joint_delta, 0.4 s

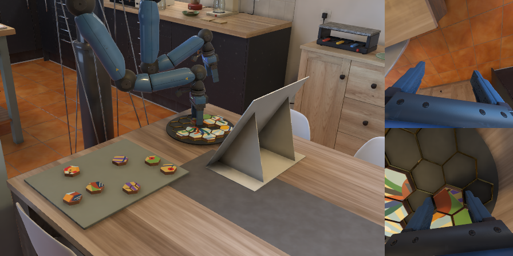R joints -47 20 80 0 -100 -5, 405 135 771, 0 0 -100, -79 62 0, 66. L joints 52 -9 132 0 -110 0, 276 466 864, 14 17 -97, -79 62 0, 94. Torso joints 640. Base. Camera 1376 -1329 1568, -51 75 -43, 82 57 3

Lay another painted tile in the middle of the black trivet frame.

R505497542500461500500 L500500500500500500500 B500500500
